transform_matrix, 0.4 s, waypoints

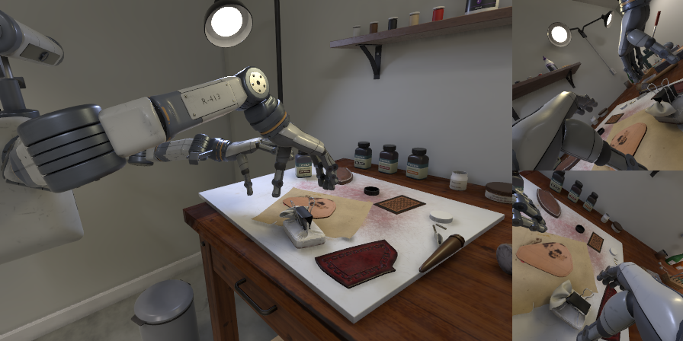R 470 -426 131, 0 0 -100, 96 -29 0, 90, tips 15 -6 125, 21 99 125, 4 99 125, -12 100 122, -28 98 106. L 538 -256 109, 43 -57 -70, -41 56 -72, 96, tips 53 26 112, 22 -106 124, 5 -106 128, -13 -107 121, -32 -104 102. Camera 93 -807 334, 55 78 -30, 80 -59 -6
right matrix: 0.294 0.956 0.004 0.470 0.956 -0.294 0.003 -0.426 0.004 0.002 -1.000 0.131; gripper: 0.090; thumb: 0.015 -0.006 0.125; index: 0.021 0.099 0.125; middle: 0.004 0.099 0.125; ring: -0.012 0.100 0.122; little: -0.028 0.098 0.106
left matrix: -0.805 -0.411 0.429 0.538 -0.594 0.565 -0.573 -0.256 -0.007 -0.716 -0.698 0.109; gripper: 0.096; thumb: 0.053 0.026 0.112; index: 0.022 -0.106 0.124; middle: 0.005 -0.106 0.128; ring: -0.013 -0.107 0.121; little: -0.032 -0.104 0.102

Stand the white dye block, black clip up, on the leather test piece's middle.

right matrix: 0.319 0.948 0.004 0.474 0.948 -0.319 -0.006 -0.421 -0.004 0.006 -1.000 0.121; thumb: 0.015 -0.006 0.124; ring: -0.012 0.101 0.122; little: -0.028 0.100 0.105
left matrix: -0.802 -0.441 0.402 0.535 -0.597 0.606 -0.526 -0.248 -0.011 -0.662 -0.750 0.101; thumb: 0.072 0.030 0.099; index: 0.024 -0.125 0.114; middle: 0.005 -0.130 0.119; ring: -0.015 -0.127 0.112; little: -0.036 -0.117 0.092
